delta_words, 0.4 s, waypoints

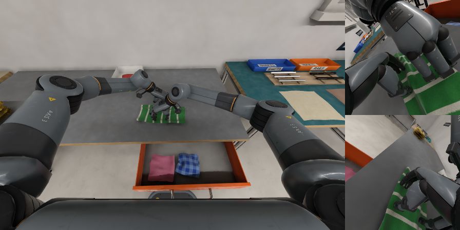R -70 548 404, 0 100 0, -100 0 6, 50, tips 17 14 124, 27 80 125, 6 80 125, -16 80 121. L -63 549 504, 1 100 2, -100 1 6, 50, tips 16 -14 124, 27 -80 125, 6 -80 125, -16 -80 121. Base. Head 0 52. Camera 1376, 0 79 62, 100 0 0

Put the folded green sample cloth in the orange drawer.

R down 6 open 1t500500500i500500500m500500500r500500500 L down 9 open 1t500500500i500500500m500500500r500500500 B500500500 E500500
